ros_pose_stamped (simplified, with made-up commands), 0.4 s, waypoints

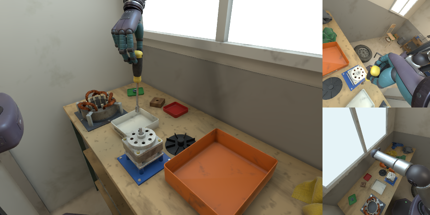R 506 -157 1207, 2 -7 -100, -88 -48 1, 25, tips 16 28 125, 23 68 125, 4 66 126, -10 40 65, -22 39 59. Base. Camera 221 -652 1360, 51 69 -51, 78 -62 -5
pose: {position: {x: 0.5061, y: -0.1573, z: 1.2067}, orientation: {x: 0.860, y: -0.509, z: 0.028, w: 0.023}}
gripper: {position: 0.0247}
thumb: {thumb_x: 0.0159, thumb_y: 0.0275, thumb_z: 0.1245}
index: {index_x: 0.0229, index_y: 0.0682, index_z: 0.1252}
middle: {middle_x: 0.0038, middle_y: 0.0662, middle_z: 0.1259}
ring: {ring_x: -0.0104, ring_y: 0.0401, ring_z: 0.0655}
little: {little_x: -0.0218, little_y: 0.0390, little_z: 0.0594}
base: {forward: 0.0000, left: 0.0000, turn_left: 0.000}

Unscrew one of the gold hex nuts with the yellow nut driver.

pose: {position: {x: 0.5053, y: -0.1527, z: 1.1745}, orientation: {x: 0.856, y: -0.506, z: 0.079, w: 0.069}}
gripper: {position: 0.0097}
thumb: {thumb_x: 0.0197, thumb_y: 0.0483, thumb_z: 0.1181}
index: {index_x: 0.0213, index_y: 0.0529, index_z: 0.1207}
middle: {middle_x: 0.0038, middle_y: 0.0654, middle_z: 0.1256}
ring: {ring_x: -0.0105, ring_y: 0.0401, ring_z: 0.0655}
little: {little_x: -0.0214, little_y: 0.0393, little_z: 0.0587}
